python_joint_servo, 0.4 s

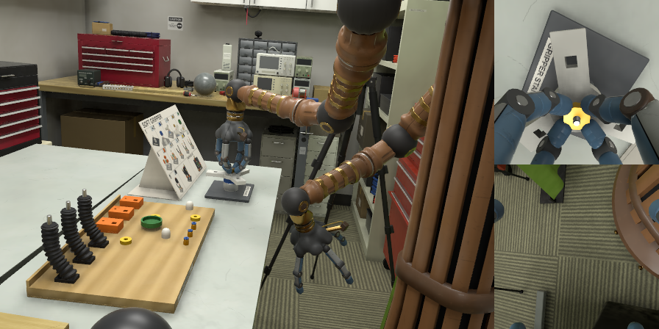R joints 4 36 -106 79 35 -103 -6, 360 16 620, 5 -52 -85, -13 84 -52, 195, tips 0 -110 179, 109 0 179, 0 109 179, -109 0 179. L joints -42 48 66 74 -43 -96 -76, 764 143 838, 0 0 -100, -55 84 0, 22, tips 0 20 178, 20 0 177, 1 -21 178, -21 0 178. Torso joints 415. Base. Camera -601 907 1311, 82 -50 -28, -50 -86 7
right.servo_j([0.076, 0.625, -1.849, 1.382, 0.603, -1.801, -0.105])
right.gripper.move(0.195)
right.move_thumb(0.000, -0.110, 0.179)
right.move_index(0.109, 0.000, 0.179)
right.move_middle(0.000, 0.109, 0.179)
right.move_ring(-0.109, 0.000, 0.179)
left.servo_j([-0.740, 0.845, 1.145, 1.285, -0.754, -1.682, -1.322])
left.gripper.move(0.022)
left.move_thumb(0.000, 0.020, 0.178)
left.move_index(0.020, 0.000, 0.177)
left.move_middle(0.001, -0.021, 0.178)
left.move_ring(-0.021, 0.000, 0.178)
torso.move(0.415)
base.move(0.000, 0.000, 0.000)

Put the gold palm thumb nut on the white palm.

left.servo_j([-0.682, 0.775, 0.991, 1.280, -0.635, -1.733, -2.087])
left.gripper.move(0.007)
left.move_thumb(-0.001, 0.004, 0.169)
left.move_index(-0.004, 0.000, 0.162)
left.move_middle(0.000, 0.001, 0.166)
left.move_ring(-0.003, 0.000, 0.168)
